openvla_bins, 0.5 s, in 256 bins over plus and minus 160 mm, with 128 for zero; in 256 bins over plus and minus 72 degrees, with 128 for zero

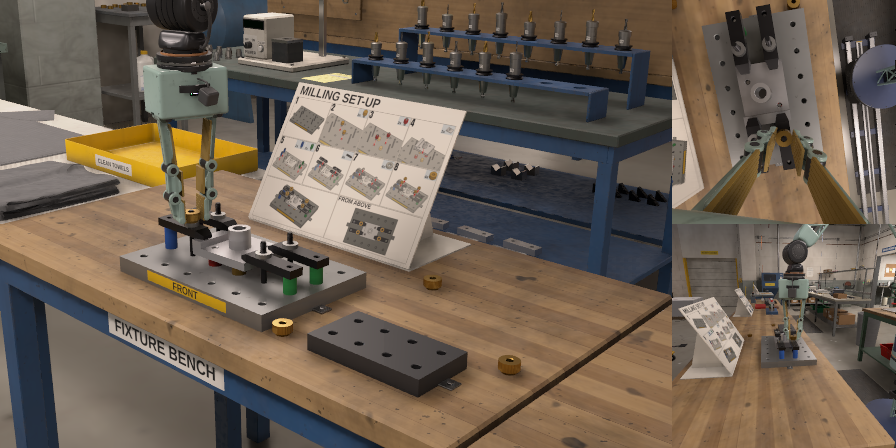R -248 -30 1553, -1 95 32, -86 15 -48, 30. Camera 1436, 1 -95 -32

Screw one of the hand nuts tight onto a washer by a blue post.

128 128 128 128 128 128 64
